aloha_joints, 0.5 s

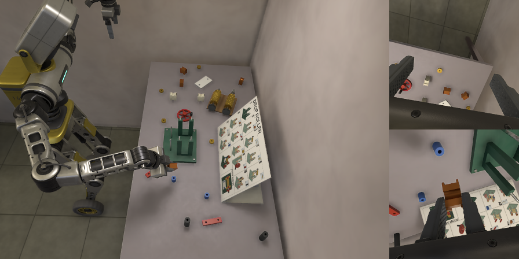R joints 100 64 -103 85 102 -54 12, 572 -338 178, 46 29 -84, -16 96 24, 23. L joints 4 129 30 114 -40 100 -142, 284 287 395, 0 0 -100, 0 100 0, 110. Torso joints 443. Base. Camera 606 -875 1166, 6 59 -80, 100 -2 6
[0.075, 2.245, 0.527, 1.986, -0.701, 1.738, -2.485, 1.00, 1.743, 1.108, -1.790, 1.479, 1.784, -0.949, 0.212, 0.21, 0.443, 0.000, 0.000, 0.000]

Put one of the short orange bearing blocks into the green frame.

[0.075, 2.244, 0.527, 1.986, -0.701, 1.738, -2.485, 1.00, 1.781, 1.062, -1.782, 1.547, 1.638, -0.962, -0.268, 0.11, 0.443, 0.000, 0.000, 0.000]
